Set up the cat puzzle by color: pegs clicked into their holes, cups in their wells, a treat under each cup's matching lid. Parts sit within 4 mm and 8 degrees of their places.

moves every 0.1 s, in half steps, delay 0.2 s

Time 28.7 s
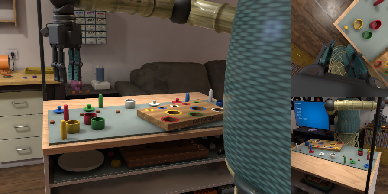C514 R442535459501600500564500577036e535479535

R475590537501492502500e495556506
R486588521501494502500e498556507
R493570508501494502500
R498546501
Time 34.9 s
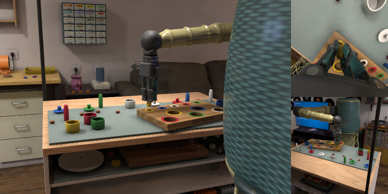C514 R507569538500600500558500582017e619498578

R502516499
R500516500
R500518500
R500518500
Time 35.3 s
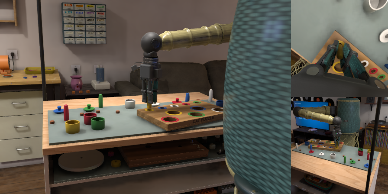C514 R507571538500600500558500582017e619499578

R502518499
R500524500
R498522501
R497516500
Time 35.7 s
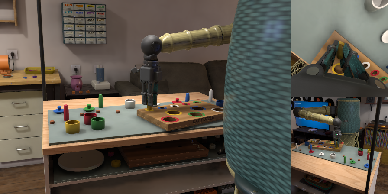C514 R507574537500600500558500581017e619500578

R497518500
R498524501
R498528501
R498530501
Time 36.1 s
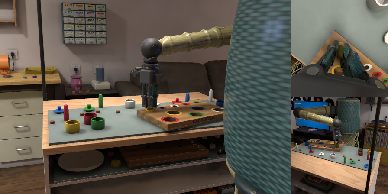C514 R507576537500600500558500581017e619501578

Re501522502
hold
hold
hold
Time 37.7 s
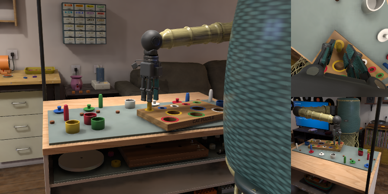C514 R507566538500600501558500581036e620498578

R419480542
R416494545
R414500546
R413502547e425510484
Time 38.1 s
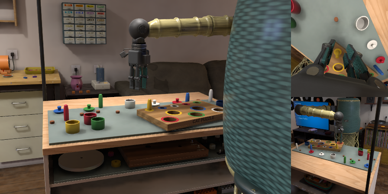C514 R493558545501600500558500582036e610493577

R411502545e427514483
R410504544
R410506544
R413512544
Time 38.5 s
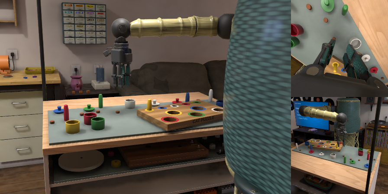C514 R473558556501600499558500582036e594494574

R419520542
R431528538
R455530524
R479528511
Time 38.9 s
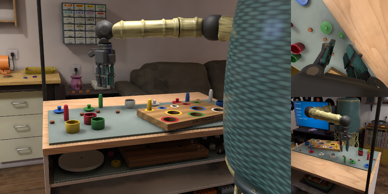C514 R455561565501600499558500582036e577496568

R492518503
hold
hold
hold
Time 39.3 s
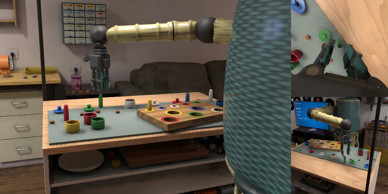C514 R450566567500600500558500581036e570499565

hold
hold
R501498502
R504498502
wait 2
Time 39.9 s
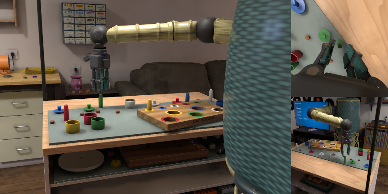C514 R450565567500600500558500582036e570499565

hold
R498516501
R498532501
R497548500
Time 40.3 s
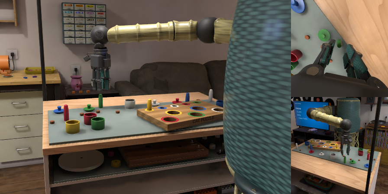C514 R451565568500600500558500581036e571499565

R497554500
R500548500
R500536500
R500522500
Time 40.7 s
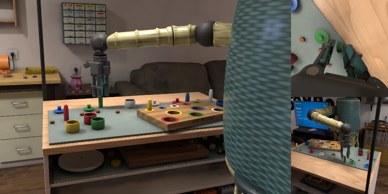C514 R450575568500600500558500582036e570504565

R500510500e503512500
R500502500e506510501
hold
hold
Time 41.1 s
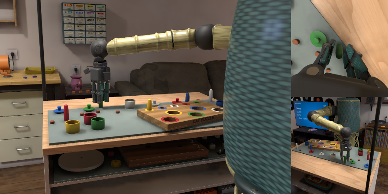C514 R450580568500600500558500581036e569507565

R499502498500500500472
hold
hold
hold
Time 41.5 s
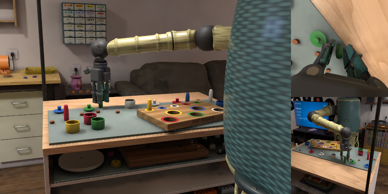C514 R450581568500600500558500581034e570507565

hold
hold
R504478499
R513456500
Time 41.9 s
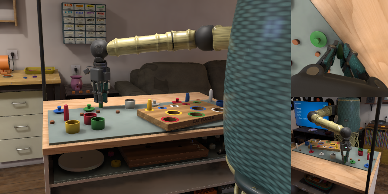C514 R450580568500600500558500581016e570507565

R540442502
R567442502
R586456504
R598472506
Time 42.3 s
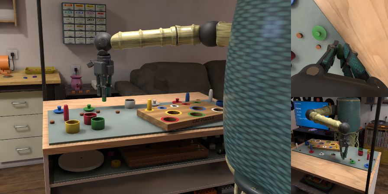C514 R456571568500600501558500581016e574503567

R602486505
R602492505e604500526
R604496504
R606500507
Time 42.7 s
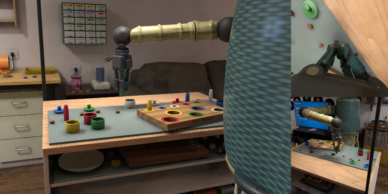C514 R477565569499600501558500582016e595498574

R606500507
R605500505
R604500504e606504504
R604500504e606508500
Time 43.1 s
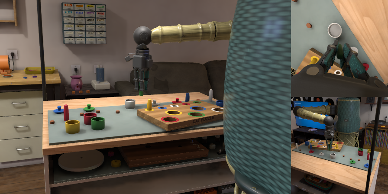C514 R501565571499600501558500581016e618497578

R606502504
R604500504
R601500503
R602502505
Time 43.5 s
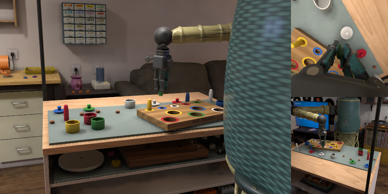C514 R524565572499600500558500582016e641498578

R605504505e600508476
R604504504e599512472
R596506504
R586508504
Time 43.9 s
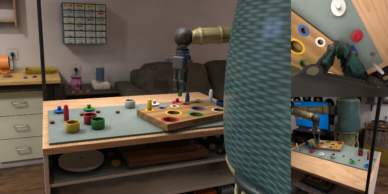C514 R546566573499600500558500581016e664498574

R565512503
R538514501
R517510499
hold
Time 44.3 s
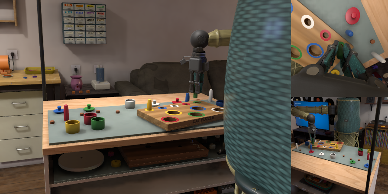C514 R563568574499600500558500581016e682500567

R500500500
hold
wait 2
R496498498
hold
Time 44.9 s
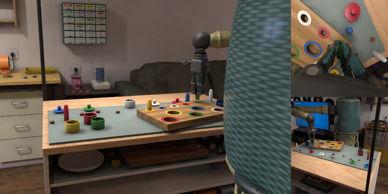C514 R565569574500600500558500581016e684500566

hold
hold
R500506500
R501512502
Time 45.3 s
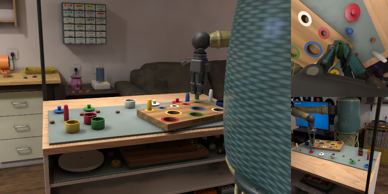C514 R564569574500600500558500581016e684500567

R501516502
R500516500
R499518498
R499518498
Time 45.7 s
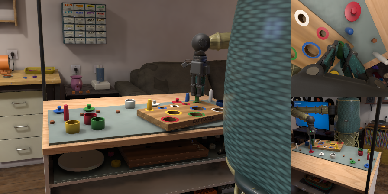C514 R565572575500600500558500581016e684501567

R499518498
R500518500
R500518500
R500522500
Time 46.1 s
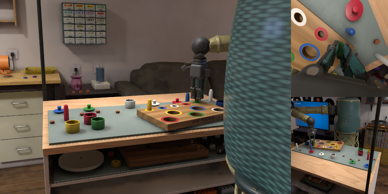C514 R564575574500600500558500581016e684501567

R498520501
R498522501
R498526501
R498530501
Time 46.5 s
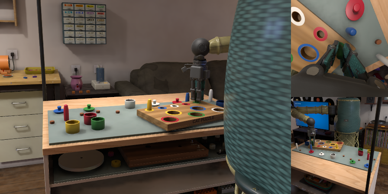C514 R565576574500600500558500581016e683502567

hold
R498528501
hold
hold
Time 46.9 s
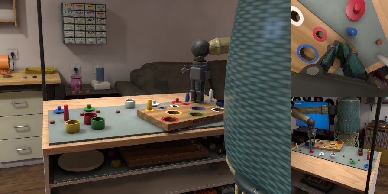C514 R564577574500600500558500581016e683502567

R498512501e501510502
R498502501498500501520
R498500501
R500498500500500500500
hold
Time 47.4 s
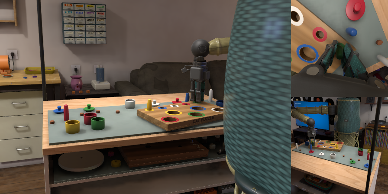C514 R564578575500600500558501582032e683503567

R500496497
R500484500
R500466500
R499440498
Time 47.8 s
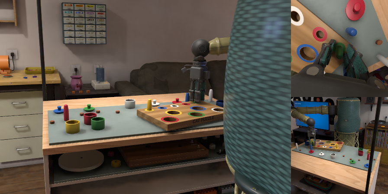C514 R565577574500600500558500582036e684503567

R494424502
R479432521
R462456539e462488516
R455490547e455502520
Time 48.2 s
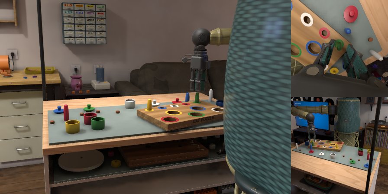C514 R564563575499600500558500582036e684499566

R462520542
R477528525
R490526507
R496514498
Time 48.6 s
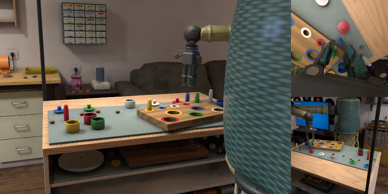C514 R555563585500600499558501581036e675498570

R497504500
hold
hold
R502512499
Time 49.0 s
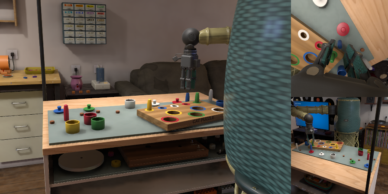C514 R554565585500600500558500582036e674499571

R503526500
R501538502
R500544500
R500540500
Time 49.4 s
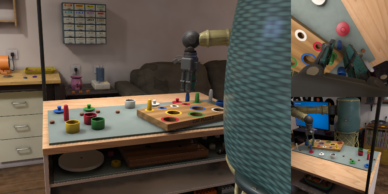C514 R555569586500600500558500582036e674499571

R501530502
R502518499
R500508497
R499502498
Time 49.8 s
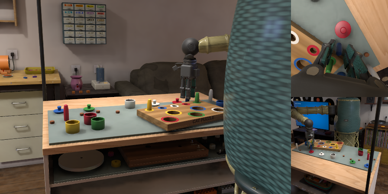C514 R555577586500600500558500582036e673502571

R497500500
R497500500500500500471
hold
hold
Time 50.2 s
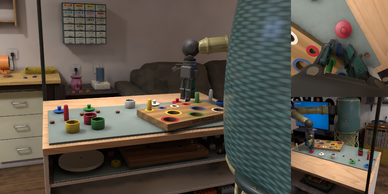C514 R555578586500600500558500582036e673502571

hold
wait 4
R500478497
R495458494e504492499
R481438479e492488503
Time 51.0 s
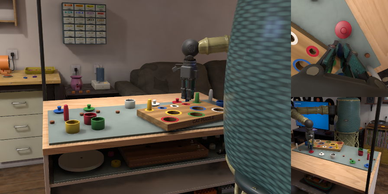C514 R555578586500600500558500582016e673502571

R468432462
R452450444
R439476431
R436492426
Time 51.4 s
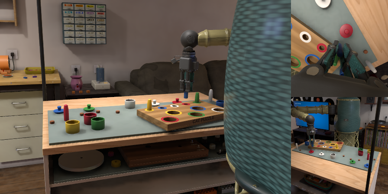C514 R551566581500600500558500581016e671499572

R434498424e432500517
R434500424e431500515
R436502426e430500514
R438504429e426502512
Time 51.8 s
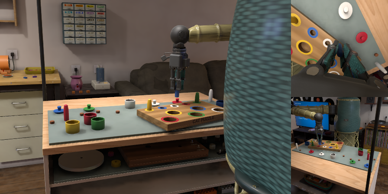C514 R538563566500600500558500582016e657497576

R444510434
R460514455
R478516474
R491508489
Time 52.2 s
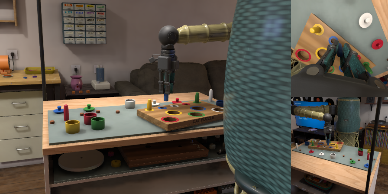C514 R524564550500600500558500581016e641497578

hold
R500500500
hold
hold
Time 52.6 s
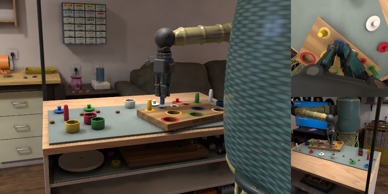C514 R521566547500600500558500582016e637497579

hold
R502500499
R503500500
hold
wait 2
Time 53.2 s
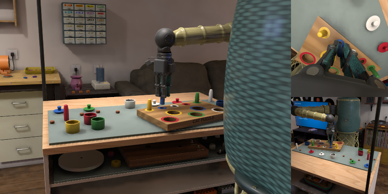C514 R522566547500600500558500582016e637498578

R500506500
R500512500
R500516500
R499516498
R499518498
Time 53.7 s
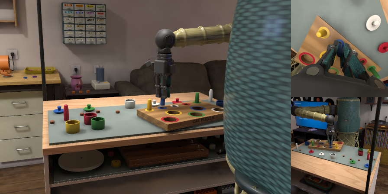C514 R522568547500600500558500582016e637498579

R499518498
R500518500
R500516500
R500518500
